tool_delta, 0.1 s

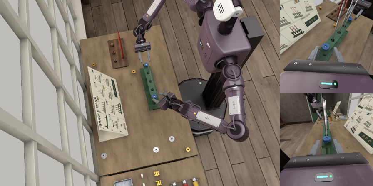R 1 1610 943, 21 21 -96, -98 0 -21, 44. L 78 1586 658, -55 64 54, 70 -1 71, 48. Base. Camera 1744, -2 92 40, 100 2 0

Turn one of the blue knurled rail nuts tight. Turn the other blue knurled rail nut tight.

R500501500500500500500 L496496503489511507496 B500500500
